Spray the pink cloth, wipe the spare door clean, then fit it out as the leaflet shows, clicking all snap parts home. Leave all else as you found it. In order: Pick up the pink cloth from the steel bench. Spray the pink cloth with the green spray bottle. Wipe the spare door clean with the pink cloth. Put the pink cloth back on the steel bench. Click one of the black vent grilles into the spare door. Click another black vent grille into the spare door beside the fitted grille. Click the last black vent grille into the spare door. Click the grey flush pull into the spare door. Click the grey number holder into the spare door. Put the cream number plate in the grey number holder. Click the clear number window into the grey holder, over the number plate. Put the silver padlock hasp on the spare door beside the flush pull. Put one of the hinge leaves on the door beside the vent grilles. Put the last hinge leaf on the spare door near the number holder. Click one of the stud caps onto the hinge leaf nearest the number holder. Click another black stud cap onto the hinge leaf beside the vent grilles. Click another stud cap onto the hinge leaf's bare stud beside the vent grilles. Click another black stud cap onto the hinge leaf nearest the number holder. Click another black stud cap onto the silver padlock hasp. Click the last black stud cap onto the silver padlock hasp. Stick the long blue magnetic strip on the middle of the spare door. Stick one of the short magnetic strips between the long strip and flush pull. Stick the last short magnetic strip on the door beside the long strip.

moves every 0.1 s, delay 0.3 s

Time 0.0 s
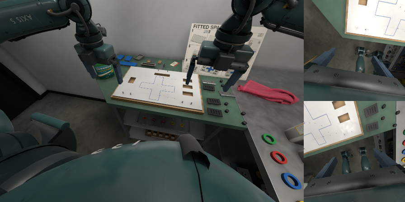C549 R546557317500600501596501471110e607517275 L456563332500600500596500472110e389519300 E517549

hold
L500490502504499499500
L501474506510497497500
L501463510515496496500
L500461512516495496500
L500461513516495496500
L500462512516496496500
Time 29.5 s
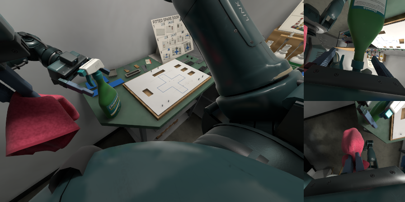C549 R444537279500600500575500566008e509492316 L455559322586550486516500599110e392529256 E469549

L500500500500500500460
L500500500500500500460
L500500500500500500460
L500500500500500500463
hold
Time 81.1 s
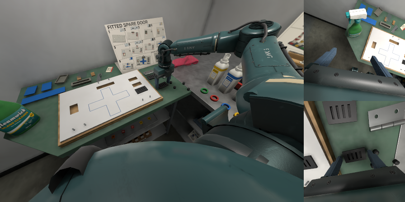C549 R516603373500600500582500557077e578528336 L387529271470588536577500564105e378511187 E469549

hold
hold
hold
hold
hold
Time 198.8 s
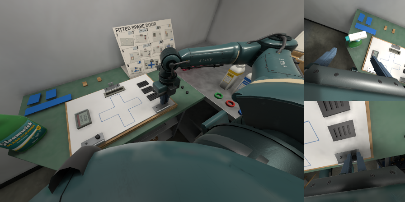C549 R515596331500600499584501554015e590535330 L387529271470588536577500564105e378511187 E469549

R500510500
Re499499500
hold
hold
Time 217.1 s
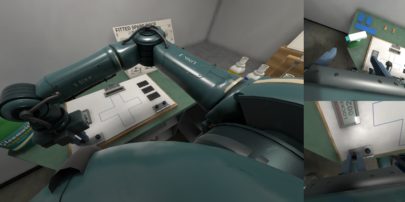C549 R438593281501600499584500555015e498529325 L387529271470588536577500564105e378511187 E469549

R500507500
R500508500
R500509500
R500509501
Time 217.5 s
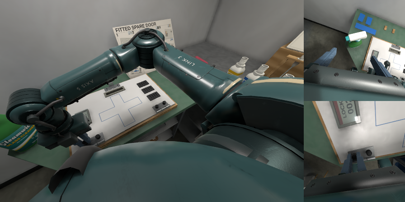C549 R438596281501600499584500555015e498531325 L387529271470588536577500564105e378511188 E469549

R500509501
hold
hold
R500506501
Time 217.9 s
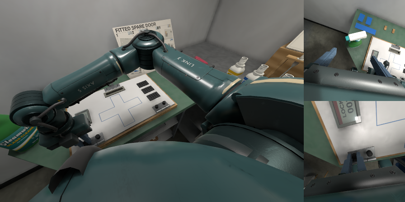C549 R438597281500600499584500555015e498531325 L387529271470588536577501564105e378511188 E469549

R500503501
R500500501
R500498501
R500497501
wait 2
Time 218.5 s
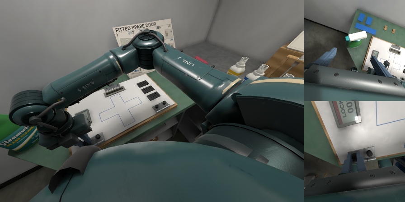C549 R438597281501600499584500555015e498531325 L387529271470588536577500564105e378511188 E469549

R500497501500500500511
hold
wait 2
R500495500
R500484500
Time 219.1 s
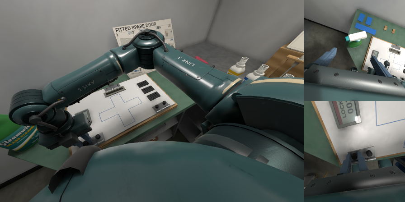C549 R438597281500600499584500555024e498531325 L387529271470588536577500564105e378511187 E469549

R507477508500502500506
R518476524500505500500
R528480537500507500500
R533486543500507500500
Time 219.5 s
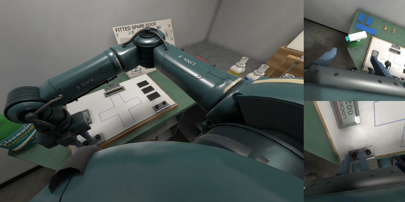C549 R438594282500600499584500555026e499529325 L387529271470588536577500564105e378511187 E469549

R533491544500507499500
R533494544500507499500
R534495545500507499500
R535496545501508500500e548497511
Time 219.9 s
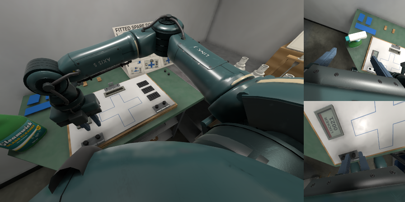C549 R448585295500600499588501547026e513525334 L387529271470588536577500564105e378511187 E469549

R534497545501508500500e547499508
R534498545500507499500e545501505
R534499545500507499500e542502502
R534499545500507500500e541503500
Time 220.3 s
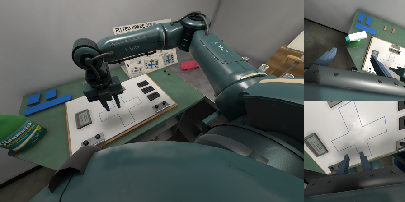C549 R462583314500600499593500537032e533524340 L387529271470588536577500564105e378511187 E469549

R534499545500507500500e537504498
R534500545500507499500e534502496
R534501545501507499500
R533500545501507500500
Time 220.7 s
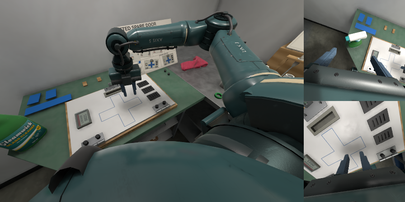C549 R477582334500600499596500527032e552525342 L387529271470588536577500564105e378511187 E469549

R534501545500508500500
R534502545500508500500
R534503545501507499500
R534503545501507499500
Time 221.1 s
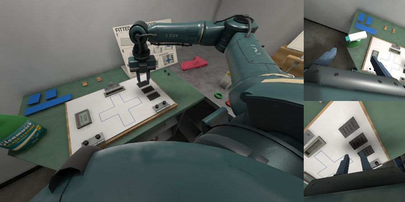C549 R491582353500600500599500517032e565527340 L387529271470588536577500564105e378511187 E469549

R533504545500507500500
R533505545500507500500e503501499
R534506544501507500500
R533507544501507500500
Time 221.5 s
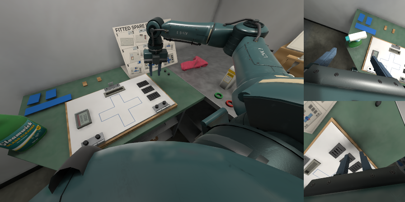C549 R505583373500600499600500506032e572529338 L387529271470588536577500564105e378511187 E469549

R532512543501508500500
R530518541501508499500
R523520531501505499500
R510518515501502500500
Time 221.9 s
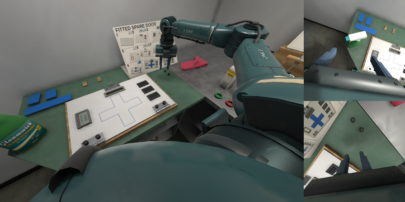C549 R520585392500600499600500496032e572530338 L387529271470588536577500564105e378511188 E469549

R501512504
hold
hold
hold
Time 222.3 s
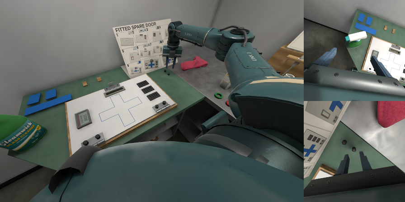C549 R529593405500600499599500488032e567534340 L387529271470588536577500564105e378511187 E469549

R500500500
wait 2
R500513500
R500525500
R500525500
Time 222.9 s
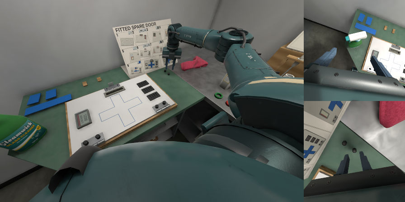C549 R529594405500600500599500488032e567535340 L387529271470588536577500564105e378511187 E469549

R500517500
R500511499
R500507500
hold
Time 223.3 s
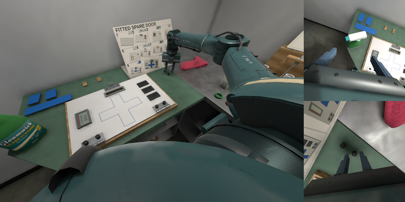C549 R529603405500600500599500488032e566538340 L387529271470588536577501564105e378511187 E469549

R500501500
hold
R501500500500500500468
hold
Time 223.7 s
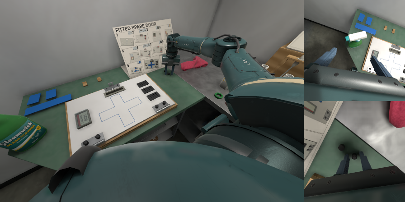C549 R529605405500600500599500488032e566539340 L387529271470588536577500564105e378511187 E469549

hold
hold
hold
hold
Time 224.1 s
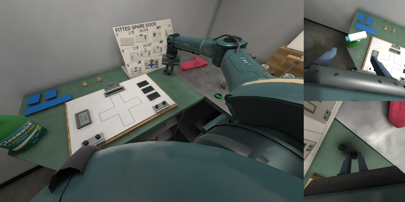C549 R529605405500600500599500488016e566539340 L387529271470588536577500564105e378511187 E469549

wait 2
R499491500
R497482499500501500500
R485473493500505500500
R471469487500509500500
R460472482500511499500e489483502
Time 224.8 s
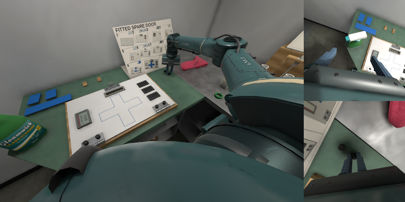C549 R529604405500600500599500488015e567539340 L387529271470588536577501564105e378511187 E469549

R455478480500512500500
R453483479500512500500
R452486478500512500500
R451487478500512500500
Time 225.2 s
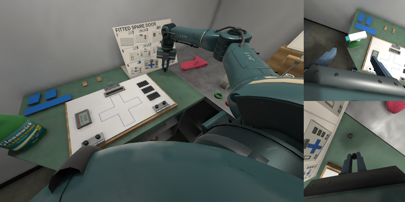C549 R518592400500600500597500477015e565533341 L387529271470588536577501564105e378511188 E469549

R451488478499512500500
R451490478499512500500
R451492478500511501500
R451493478501511501500
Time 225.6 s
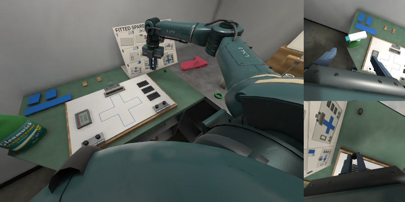C549 R496585389500600500591500458015e553529342 L387529271470588536577501564105e378511187 E469549

R451494478500512500500
R450497477500512500500
R451501478500512500500
R454509479501511500500
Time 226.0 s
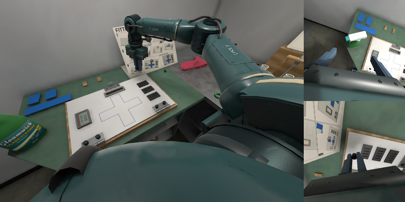C549 R477582381500600500583500445015e542528342 L387529271470588536577501564105e378511187 E469549

R460516482501510500500
R476518489500507501500
R492515496500503501500
R500509500
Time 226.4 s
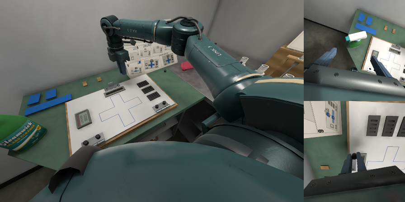C549 R455583370501600500571500430015e521529338 L387529271470588536577501564105e378511188 E469549

hold
hold
hold
hold
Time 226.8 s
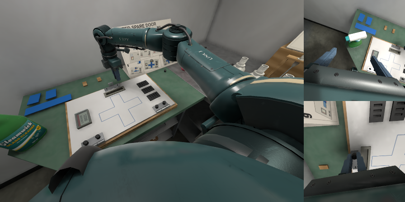C549 R451588368500600500568500426015e519531337 L387529271470588536577501564105e378511187 E469549

R496502498
R493505495
R493509495500500501500
R495511497
R498510499
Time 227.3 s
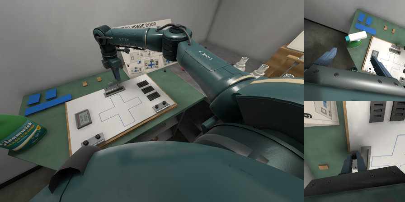C549 R450589368500600500568500427015e519531337 L387529271470588536577500564105e378511187 E469549

R499509499
R500508500
R500507500
R500507500
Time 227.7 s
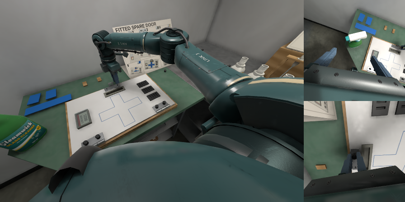C549 R448593366499600500568501427015e518534337 L387529271470588536577500564105e378511187 E469549

R500507500
R500509500
R500508500
R500509500
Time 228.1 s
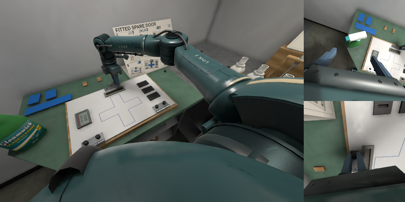C549 R448596366499600500568501427015e518535337 L387529271470588536577500564105e378511188 E469549

hold
hold
R500505500
R500503500e500497499
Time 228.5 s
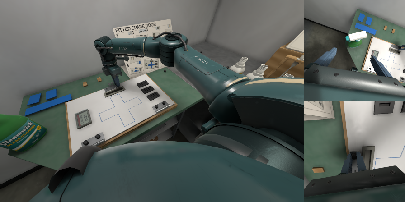C549 R448597366499600500568501426015e517536337 L387529271470588536577500564105e378511188 E469549

R500500500
R500498501
R499497501
hold
hold
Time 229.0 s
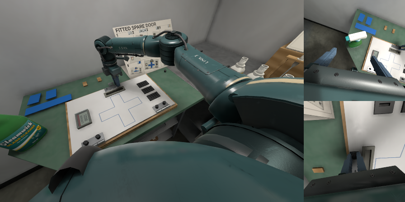C549 R448597366499600500568501427015e518535337 L387529271470588536577500564105e378511187 E469549

R500497501500500501511
hold
hold
hold
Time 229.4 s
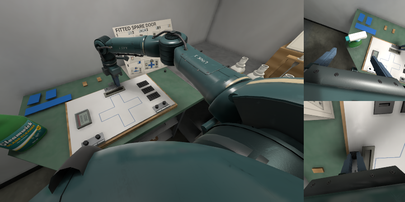C549 R448597366499600499568500427015e517535337 L387529271470588536577500564105e378511187 E469549

R500495500
R500485500
R508476505501498499506
R523472514502496497500
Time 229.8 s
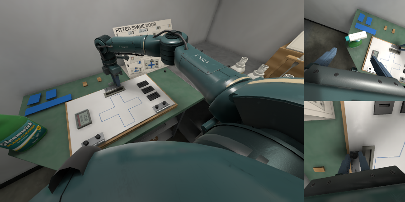C549 R448596366498600499568501427026e518535337 L387529271470588536577500564105e378511187 E469549

R536476522503495497500
R542483526503494497500
R546490528503494496500
R546493528503494496500
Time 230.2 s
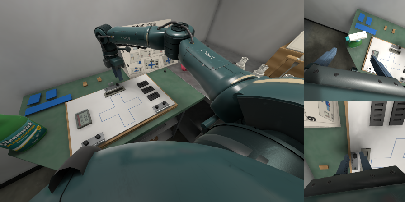C549 R456585372501600502571501430032e524529339 L387529271470588536577500564105e378511187 E469549

R546496528503494497500
R546497529503494497500
R547499529503495497500
R547500529503495497500
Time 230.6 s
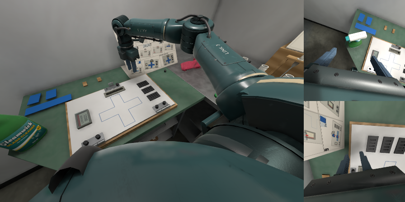C549 R473582382505600507577501436032e534527341 L387529271470588536577500564105e378511187 E469549

R547502529504494497500
R546503529504494497500
R546505528504494497500
R545507528504494497500
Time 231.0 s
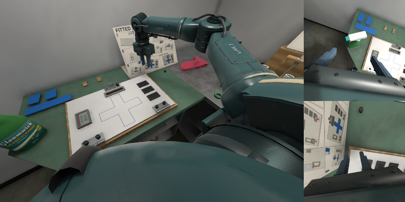C549 R493582395508599512582500442032e547526342 L387529271470588536577500564105e378511187 E469549

R543513527504494497500
R540521525504494497500
R530523518503496498500
R514519509e503506500
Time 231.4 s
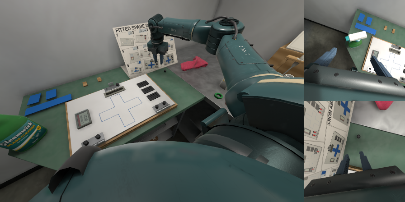C549 R515585408511597520587500451032e558529342 L387529271470588536577500564105e378511187 E469549

R502512502e499500500
hold
hold
hold
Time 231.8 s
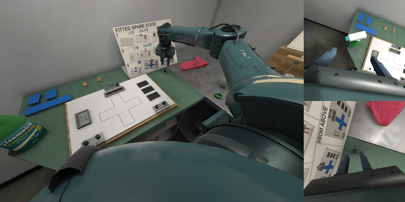C549 R522593413512597522589500454032e561532341 L387529271470588536577501564105e378511187 E469549

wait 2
R502513503
R504525505
R503527503
R501518501
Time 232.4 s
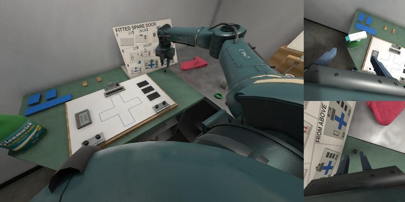C549 R522593413512597523589500454032e561531341 L387529271470588536577500564105e378511187 E469549

R500511500
R500506500
R500503500
hold
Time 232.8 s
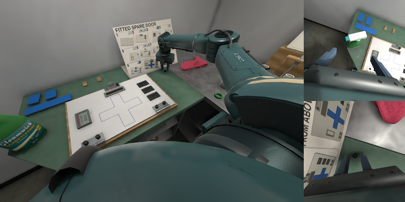C549 R523603415512597523589500454032e559536342 L387529271470588536577500564105e378511187 E469549

R500500500501500500468
hold
hold
hold
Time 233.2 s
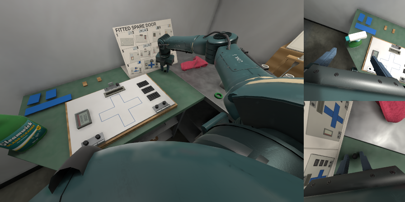C549 R523604415512597523589500454032e559537342 L387529271470588536577500564105e378511187 E469549

hold
hold
hold
hold
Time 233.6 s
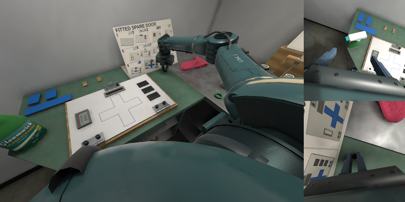C549 R523604415512596523589500454015e559537342 L387529271470588536577500564105e378511187 E469549

R500491500
R498482499499499500500
R489471493500498500500
R477466486500496500500
R467468480500495500500
R461476476499495500500
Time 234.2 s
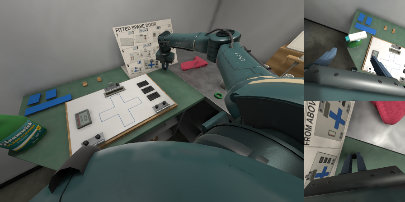C549 R523599414512597523589500455015e560535342 L387529271470588536577500564105e378511187 E469549

R459483474499496500500
R458485473500496500500
R456488472500495500500
R456489472500495500500
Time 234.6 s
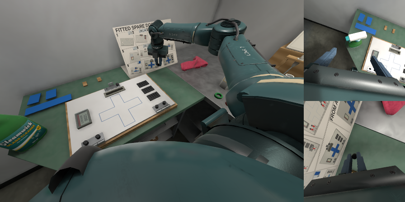C549 R508587405510597524592500461015e559529341 L387529271470588536577500564105e378511187 E469549

R456491473500495500500
R456493473500496500500
R455494472499495500500
R455495472499495500500
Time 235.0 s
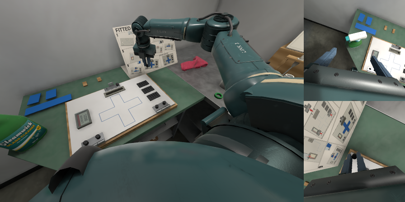C549 R490582393509596525595500467015e552525342 L387529271470588536577501564105e378511187 E469549

R455496472500495500500e466495496
R455497472500496501500e466494494
R455498472500495501500
R455500472500495500500
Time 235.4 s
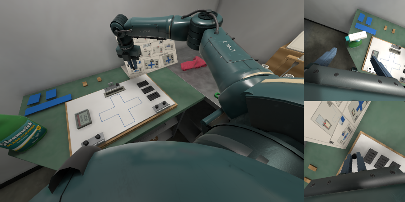C549 R471579381507597525597499474015e539524341 L387529271470588536577501564105e378511187 E469549

R455503471500495500500
R456505472500495500500
R458512474500495501500
R463518477500496501500
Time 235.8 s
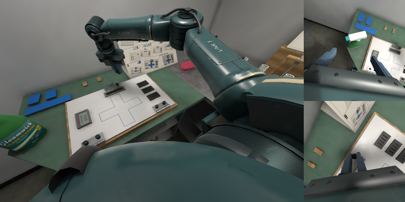C549 R452579369505597525598499481015e524522338 L387529271470588536577501564105e378511187 E469549

R478519486
R493515495501499500500
R500508500
hold
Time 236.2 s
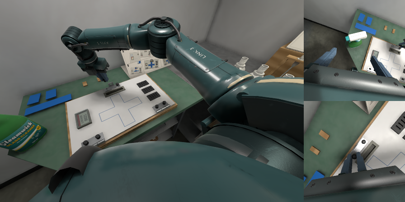C549 R435585358504597525599500487015e507527331 L387529271470588536577500564105e378511188 E469549

hold
hold
hold
R500509501
R499516501
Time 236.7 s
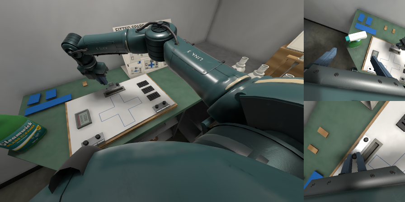C549 R435587358503597526599500488015e507528331 L387529271470588536577500564105e378511187 E469549

R499516500
R499510500
R500508500
R500507500
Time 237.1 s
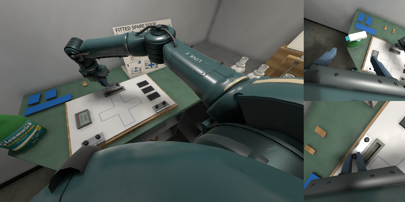C549 R435592358503597526599500487015e507530331 L387529271470588536577500564105e378511187 E469549

R500507500
R500508500
R500509500
R500510500
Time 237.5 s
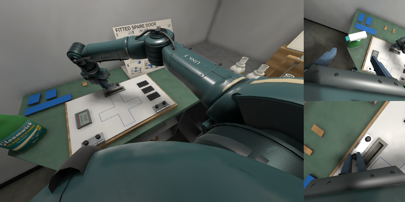C549 R435595358503597526599500487015e506532331 L387529271470588536577500564105e378511188 E469549

hold
hold
R500507501
R500504501
